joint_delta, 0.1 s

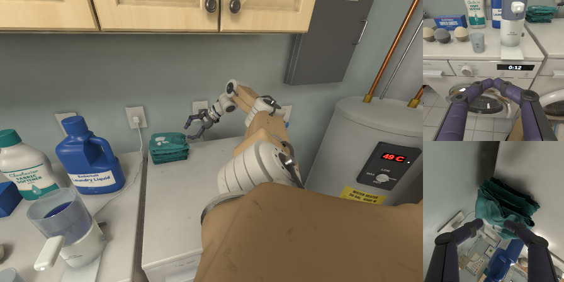R joints 131 99 -109 49 -71 23 -97, 339 -739 119, 76 8 -64, -53 65 -55, 33, tips 0 -25 146, 0 25 146. L joints 7 26 -28 137 -46 -43 142, 338 31 61, 54 -73 -41, -81 -59 0, 0, tips 0 7 145, 0 -7 146. Torso joints 459. Base. Head -75 32. Camera 46 -89 500, 23 -82 -52, -96 -27 0

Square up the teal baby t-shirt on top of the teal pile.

R497476493482485495560499i500500500 Lt500497499i500503499 B500500500
